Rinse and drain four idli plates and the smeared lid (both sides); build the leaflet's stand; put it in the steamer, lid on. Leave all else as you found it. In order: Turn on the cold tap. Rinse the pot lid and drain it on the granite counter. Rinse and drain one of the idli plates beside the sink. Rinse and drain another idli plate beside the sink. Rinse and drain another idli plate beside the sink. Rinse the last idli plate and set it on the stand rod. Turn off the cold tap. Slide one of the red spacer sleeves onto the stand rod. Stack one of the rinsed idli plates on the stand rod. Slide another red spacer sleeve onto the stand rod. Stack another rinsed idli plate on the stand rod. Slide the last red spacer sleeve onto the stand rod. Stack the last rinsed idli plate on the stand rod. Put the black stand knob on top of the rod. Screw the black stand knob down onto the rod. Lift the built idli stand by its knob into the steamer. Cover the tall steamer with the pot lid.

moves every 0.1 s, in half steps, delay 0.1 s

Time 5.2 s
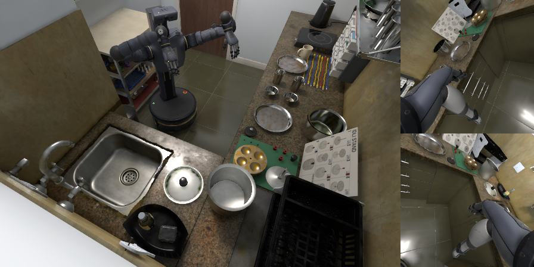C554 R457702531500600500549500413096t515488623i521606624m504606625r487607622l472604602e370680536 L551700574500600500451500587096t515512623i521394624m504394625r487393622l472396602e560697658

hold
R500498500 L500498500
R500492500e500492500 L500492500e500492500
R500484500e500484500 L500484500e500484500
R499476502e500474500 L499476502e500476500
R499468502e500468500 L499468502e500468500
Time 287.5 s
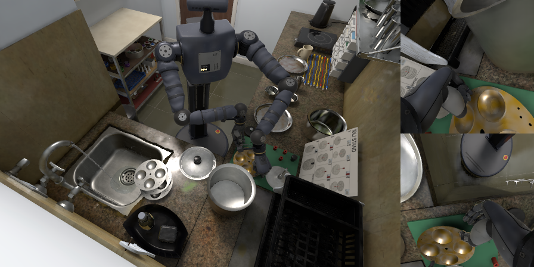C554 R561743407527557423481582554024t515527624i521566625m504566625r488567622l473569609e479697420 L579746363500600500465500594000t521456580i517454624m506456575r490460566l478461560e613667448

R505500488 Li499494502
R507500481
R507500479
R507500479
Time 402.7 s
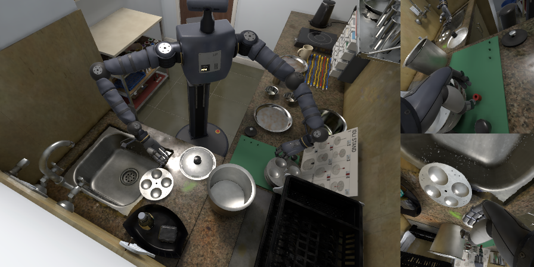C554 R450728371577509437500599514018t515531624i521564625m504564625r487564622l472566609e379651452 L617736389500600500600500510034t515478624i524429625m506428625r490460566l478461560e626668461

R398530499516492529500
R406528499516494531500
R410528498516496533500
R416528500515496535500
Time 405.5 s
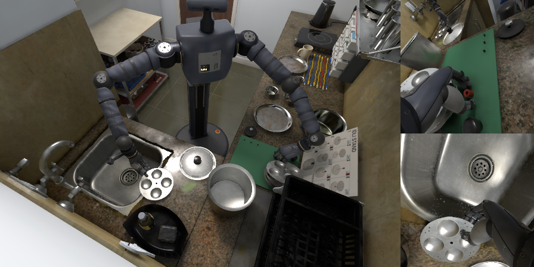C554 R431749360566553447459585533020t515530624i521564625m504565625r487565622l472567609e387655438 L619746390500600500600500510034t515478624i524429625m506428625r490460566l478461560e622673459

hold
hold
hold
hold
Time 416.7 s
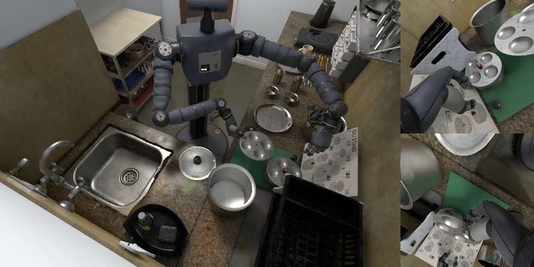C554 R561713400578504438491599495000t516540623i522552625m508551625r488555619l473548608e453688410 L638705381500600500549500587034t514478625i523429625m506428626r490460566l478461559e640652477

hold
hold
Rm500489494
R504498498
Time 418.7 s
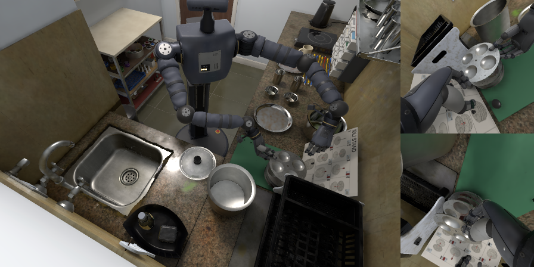C554 R596717371576497435497600492000t516540623i522552625m505551625r488555619l474549608e485684413 L638706380500600500549500587034t514478625i523429625m506428626r490460566l478461559e640652477

hold
hold
Rm498487493
hold
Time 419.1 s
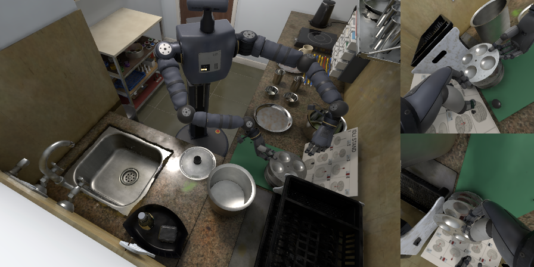C554 R596717371576497435497600492000t516540623i522552625m507551625r488555619l474548609e485684413 L638706380500600500549500587034t514478625i523429625m506428626r490460566l478461559e640652477

R498500498
Rm497486492
hold
hold
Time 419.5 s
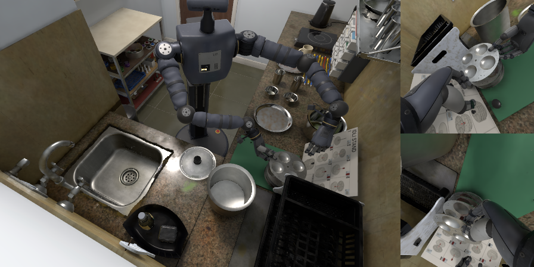C554 R596718371576497435497600492000t516540623i522552625m505551625r488555619l474548609e485684413 L638706380500600500549500587034t514478625i523429625m506428626r490460566l478461559e640652477

R500502502500500498500i497480489m500489494l501498499
R500506502
R502510500500500496500
R502510500t503537478m497486492l501499500
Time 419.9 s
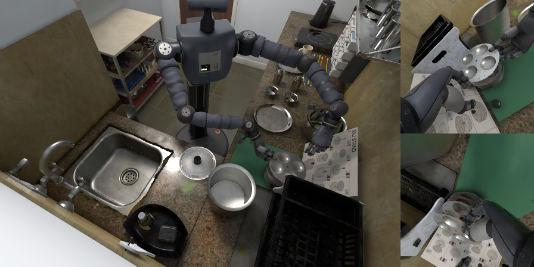C554 R596719371576496435498600492000t516540623i522551625m509551625r488555619l474548608e485685414 L638706380500600500549500587034t514478625i523429625m506428626r490460566l478461559e640652477

R500510500i497480490m497485491
R500512500
R500512500m500490495
R498512502m501492496
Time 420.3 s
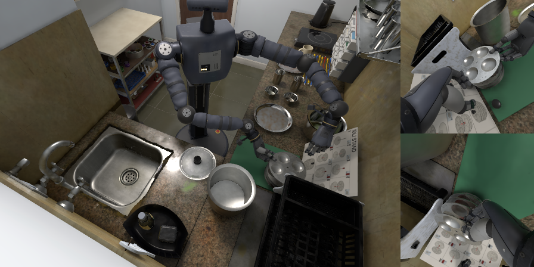C554 R596721371576496435499600492000t516540623i522552625m504551625r488555619l474547609e485686415 L638706380500600500549500587034t514478625i523429625m506428626r490460566l478461559e640652477

R498512502
R498512500m500490494
R500506500
hold
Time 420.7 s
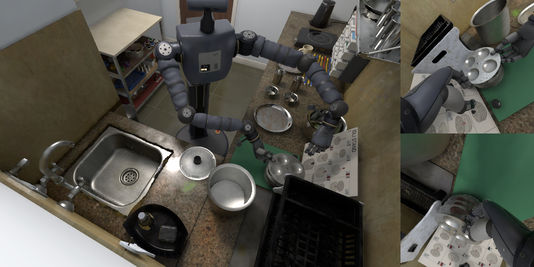C554 R596724371576496435499600492000t516540623i522552625m504551625r488555619l474548609e485687415 L638706380500600500549500587034t514478625i523429625m506428626r490460566l478461559e640652477

hold
R500500500507500508500
R500500500513502515500
R500500500513502519500
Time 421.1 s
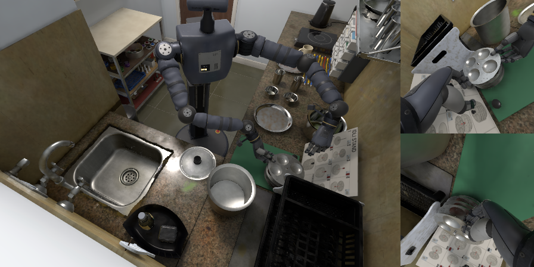C554 R596724371576503435494600497000t516540623i522552625m504551625r488555619l474548609e487685415 L638706380500600500549500587034t514478625i523429625m506428626r490460566l478461559e640652477

R500502500513500519500
R500500498515500519500m500491495l500499499
R500500498515500519500
R500502500515502519500
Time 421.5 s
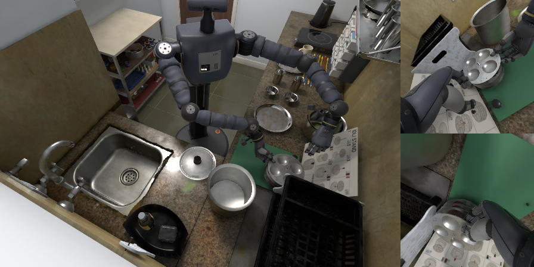C554 R596725371574520436480598507000t516541623i522553625m503551625r488555619l473548608e491679414 L638706380500600500549500587034t514478625i523429625m506428626r490460566l478461559e640652477

R500502500513502517500i497478489m502493497
R500502500509500511500
hold
Rt503535479i497476487m501491495
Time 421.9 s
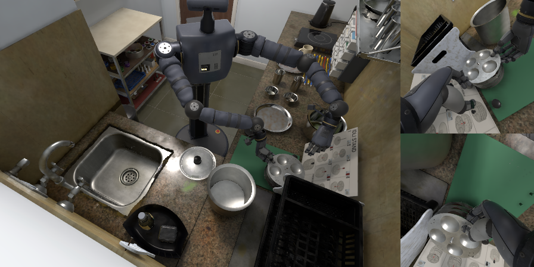C554 R596726371572530438472595513000t516541623i521553626m504551625r488555619l473549609e495677415 L638706380500600500549500587034t514478625i523429625m506428626r490460566l478461559e640652477

hold
Rt501527486i498482491m500493496 L498502500502498500500t501503499i501496500m500497499
Rt500510497i499494498m500498499l500499500 L497512508506488498500t501509499i501491500m500491499
R500500498t500499500i500501500m500501500r500501500l500501500 L495524514512476493500t500508500m500492500
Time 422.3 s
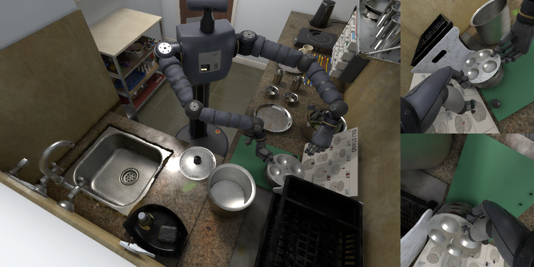C554 R596726371572530438472595513000t517541623i522554626m505551625r488555619l473549609e495677415 L637707381501600502546498589041t515481624i524425625m506425625r490460566l478461559e640652478

Rt500498500i500502500m500503500r500503500l499502500 L495530516513470491500
R500496500t500498499i500503500m500504500r500504500l501502500 L495528514514468493500
Rt499497499i500504500m500505500r500505500l500503500 L495524512512468495500
R500496500t499491500i500509500m500512500r500509502l500513500 L495522512510466495500
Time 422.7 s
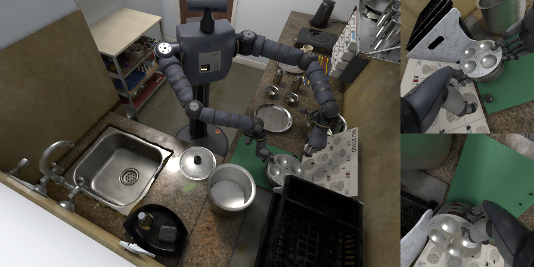C554 R596725371572530437472595514003t517537623i522557626m505555625r488559619l473551609e495677415 L636713385504599512524487596051t515487625i524420625m506420626r490460566l478461559e641651480

R500496500t499492501i500507500m499512500 L495522512508466495500e502488502
R498496502t499495502m499510500r499503502l500508500 L497522510506466498500
R483498511500500496500t499499501i499501500m499506500r499499501l500506500 L497524510498466498500
R468500522499500492500 L497528510492468499500
